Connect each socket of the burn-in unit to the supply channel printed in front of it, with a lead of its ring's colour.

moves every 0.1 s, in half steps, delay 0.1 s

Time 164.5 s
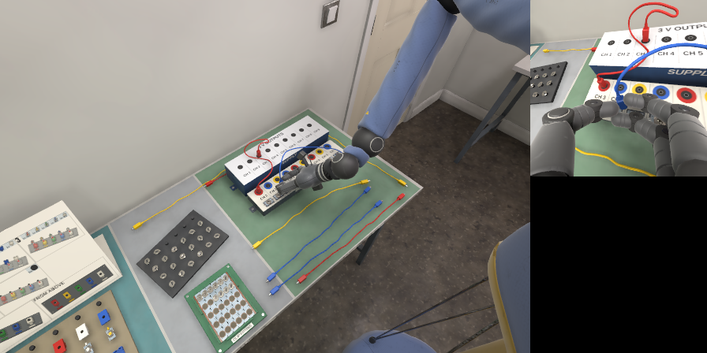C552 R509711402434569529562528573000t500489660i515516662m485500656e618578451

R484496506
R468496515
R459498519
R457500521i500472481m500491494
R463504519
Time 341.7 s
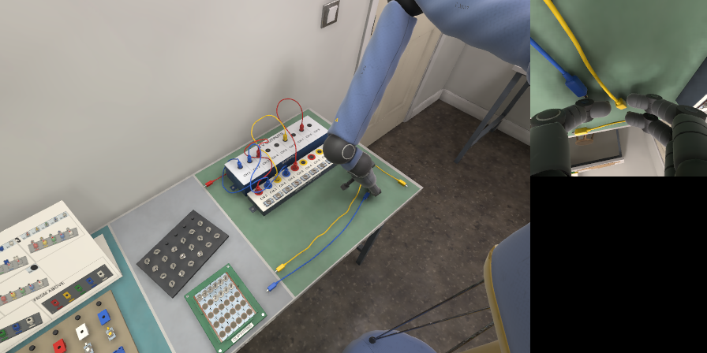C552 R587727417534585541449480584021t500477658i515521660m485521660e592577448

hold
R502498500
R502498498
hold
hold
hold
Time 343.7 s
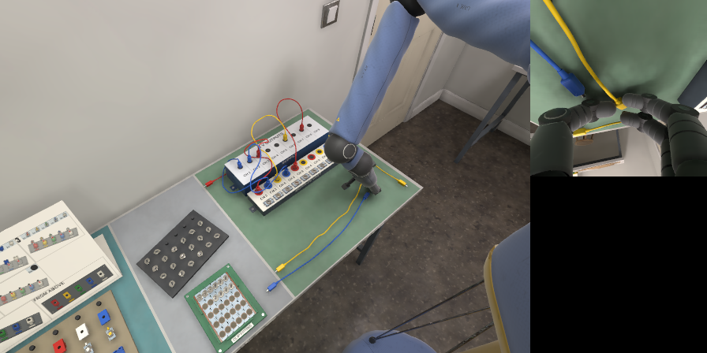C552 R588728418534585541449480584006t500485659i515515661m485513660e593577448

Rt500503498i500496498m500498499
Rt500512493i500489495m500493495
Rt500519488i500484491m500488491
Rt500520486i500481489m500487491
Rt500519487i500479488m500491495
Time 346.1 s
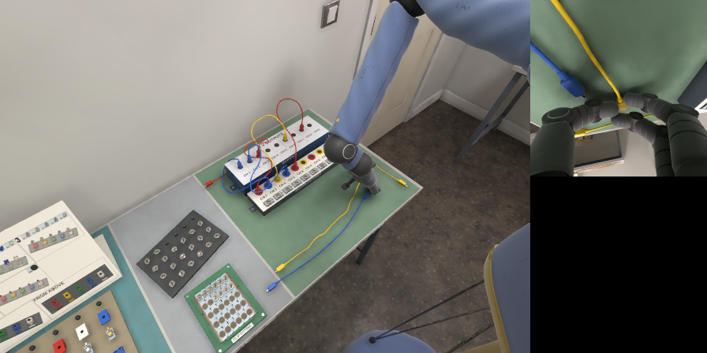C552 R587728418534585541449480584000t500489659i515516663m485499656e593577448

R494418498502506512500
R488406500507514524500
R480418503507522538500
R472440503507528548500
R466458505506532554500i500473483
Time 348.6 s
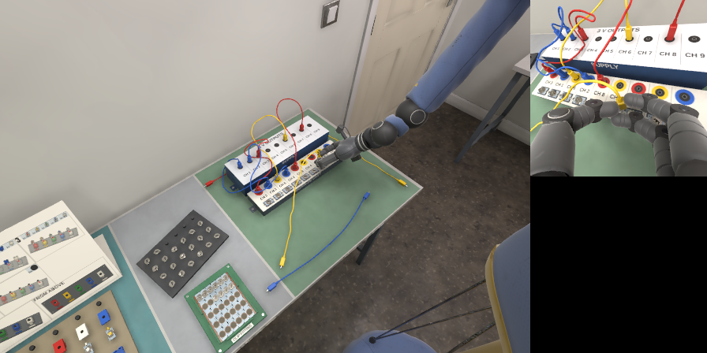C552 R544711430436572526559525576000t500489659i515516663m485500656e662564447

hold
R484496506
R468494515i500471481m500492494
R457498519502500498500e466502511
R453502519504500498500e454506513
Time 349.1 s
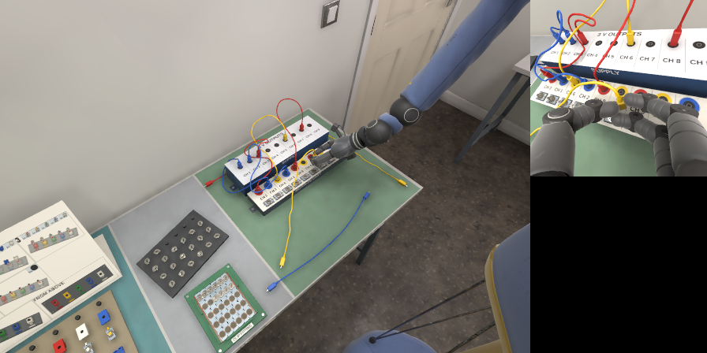C552 R539711432436572526559525576000t500489659i515516663m485499656e659564448

R458508515e456510509
R468512513
R480512509502500500500
R490514502
R498508498
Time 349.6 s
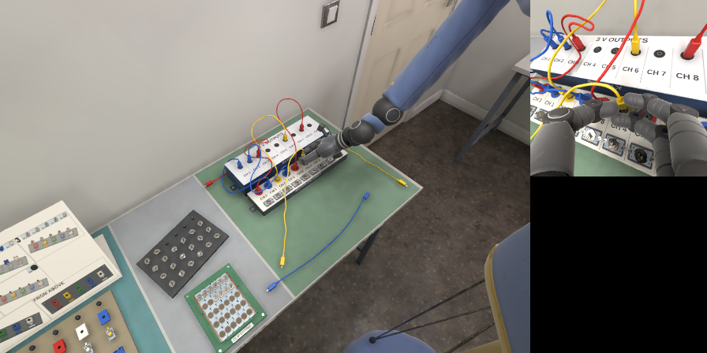C552 R530714436437572527559523577000t500489659i515516663m485499656e649566450

hold
hold
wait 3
R500498498t500518489i500471480
R500500498
R502500498
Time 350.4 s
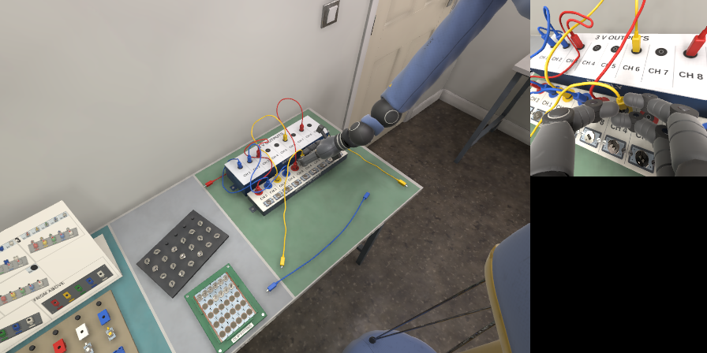C552 R530716436437572528560523577000t500489659i515516663m485499656e647567450

R504500498
hold
R504500498
R504500496
R506500496
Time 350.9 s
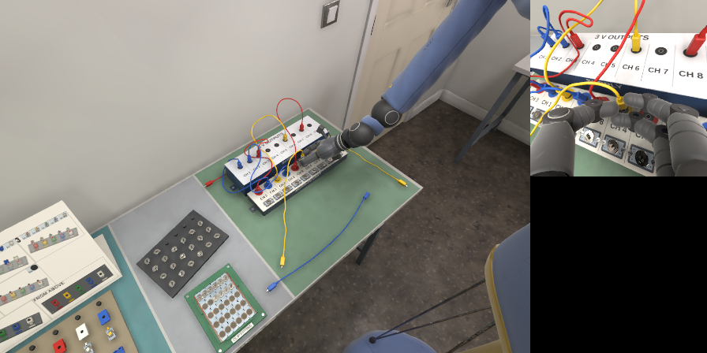C552 R530716436436572528560523577000t500489659i515516663m485499656e647567450

hold
R506498496
R504496496504500498500
R502498496
R502500496504500496500
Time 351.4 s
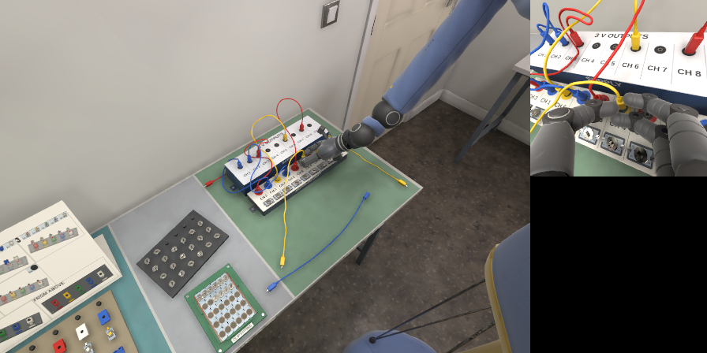C552 R531716436437572529560521577000t500489660i515516663m485499657e647567450

R504498496504500496500
hold
hold
hold
hold
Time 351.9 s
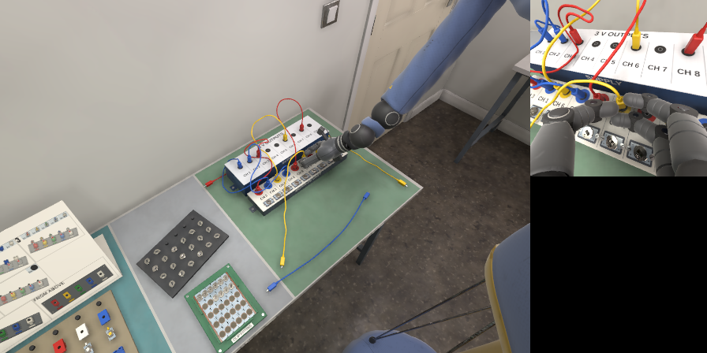C552 R531716436439573530560519578000t500489660i515516663m485499657e646568450

hold
hold
R502500498
R502502498
R502504498
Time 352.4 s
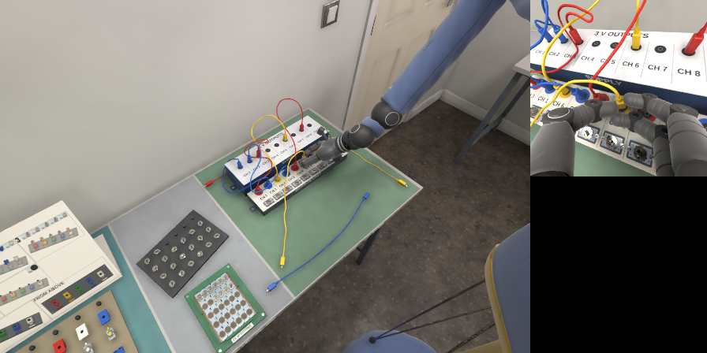C552 R531716436438573530560519578000t500489660i515516663m485499657e646568451

R500504498
hold
R502502500
hold
hold
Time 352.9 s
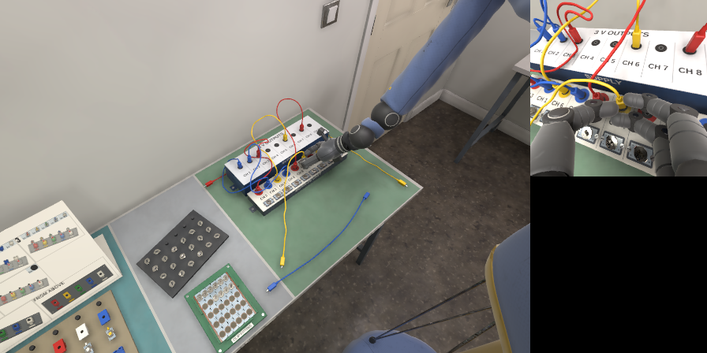C552 R531717436438573530560519578000t500489660i515516663m485499657e645568451

hold
R502502498i500471479
R502506498
R502508500
R502510500
R500506498498500494500
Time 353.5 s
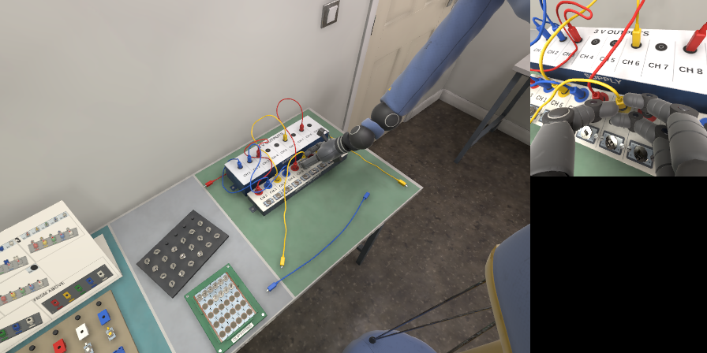C552 R531718436438573530560519578000t500488660i515516662m485499657e645568451

R502504498494500486500
R500502498492500484500
R502500498492500484500
R502500498496500488500
hold
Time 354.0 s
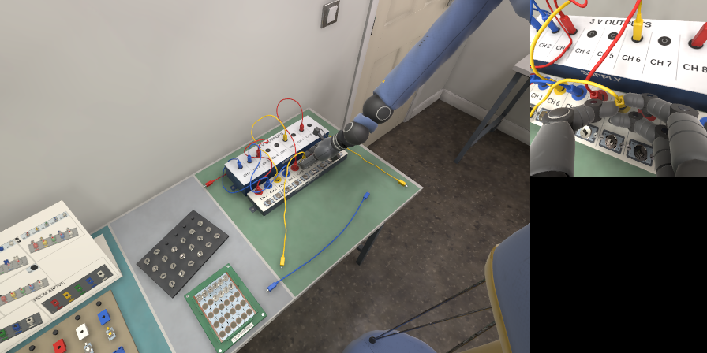C552 R531719436446580526562517577000t500488660i515516662m485499657e645567451

R502500498
hold
hold
hold
hold
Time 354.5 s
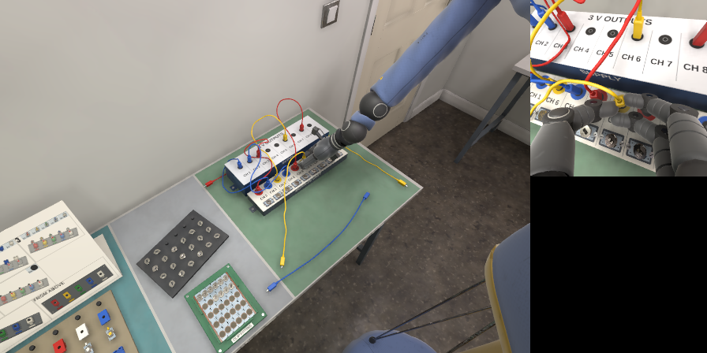C552 R531719436448581526562516577000t500488660i515516662m485499657e645567451

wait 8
R502496498
hold
hold
hold
R502496498
hold
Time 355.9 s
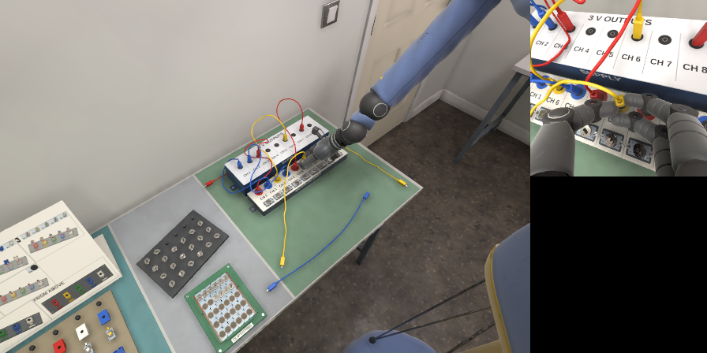C552 R531719436448582526562516577000t500488660i515516662m485499657e645567451

hold
hold
Rt500515491i500478487m500494495
R500500498t500505497i500492496m500499498
Rt500498500i500501500m500502500
Rt500497500i500502500m500503500
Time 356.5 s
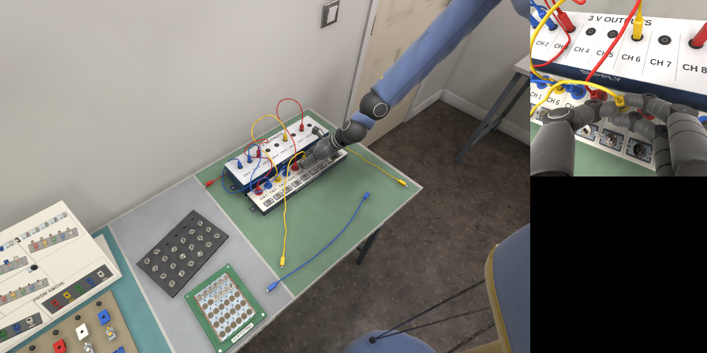C552 R531719436448582526562516577000t500488660i515516662m485499657e645567451

R502500500t500495500i500504500m500504500
Rt500495500i500504500m500505500
Rt500491500i500507499m500515502
Rt500495499i500502499m500514503
Rt500498499i500499499m500512503
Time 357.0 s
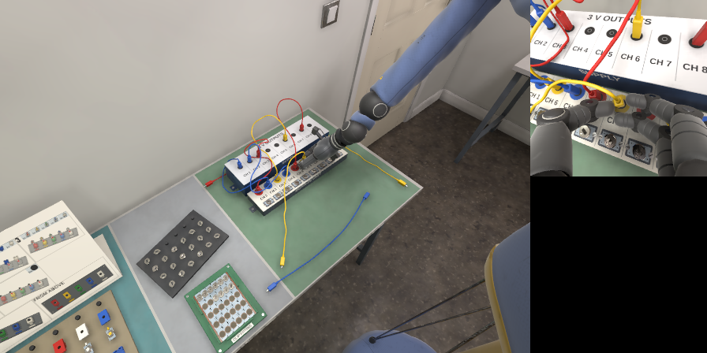C552 R531719436448582526562516577009t500481660i515520662m485506657e645567451

Rt500501499i500497499m500507502
Rm500506502
Rm500506502
R500496498498502500500
R500492500488514494500m500506503
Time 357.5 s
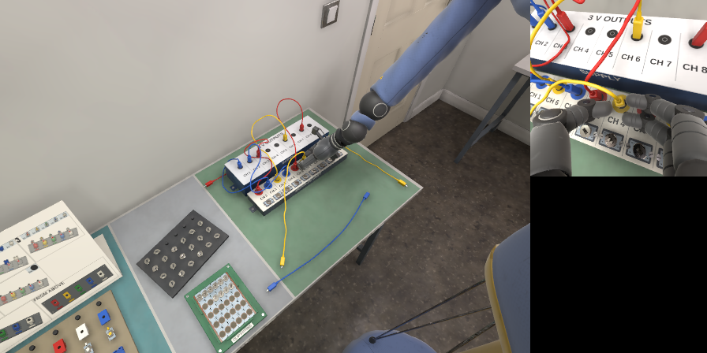C552 R531719436448582526562516577016t500479659i515519660m485516659e645567451

R498488500478524489500
R496484500474530485500m500501501
R496482502473532483500m500498500
R496482502473532483500m500497499
R496482502473532483500t500501499
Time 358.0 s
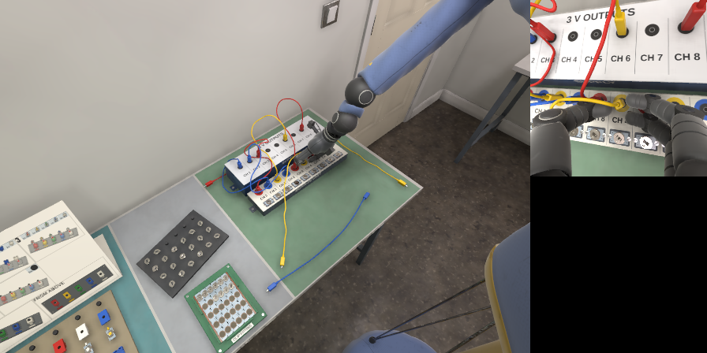C552 R531717436461590519579522558018t500479659i515519660m485521661e643566451

R494482504474532485500
R492482506472532485500
R492482506471532483500i500499500
R494482506474530485500
R496488502484520490500
